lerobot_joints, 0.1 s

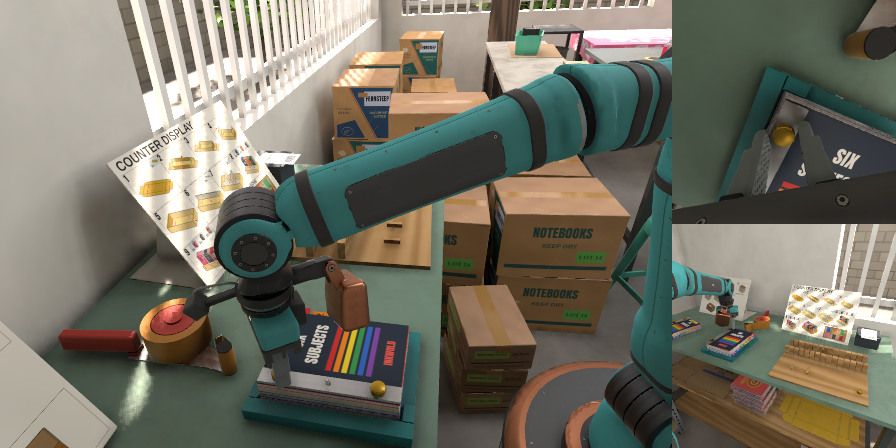R joints -3 8 97 0 74 165, 733 39 890, 0 0 -100, 32 -95 0, 28. Base. Camera 668 472 1369, -5 -86 -51, -99 9 -5
{"j1.pos": -3.3, "j2.pos": 8.3, "j3.pos": 97.4, "j4.pos": 0.0, "j5.pos": 74.2, "j6.pos": 164.9, "grip.pos": 25, "forward.pos": 0.0, "left.pos": 0.0, "turn_left.pos": 0.0}

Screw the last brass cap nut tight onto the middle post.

{"j1.pos": -2.0, "j2.pos": 7.2, "j3.pos": 97.1, "j4.pos": 0.0, "j5.pos": 75.7, "j6.pos": 160.8, "grip.pos": 31, "forward.pos": 0.0, "left.pos": 0.1, "turn_left.pos": 0.0}
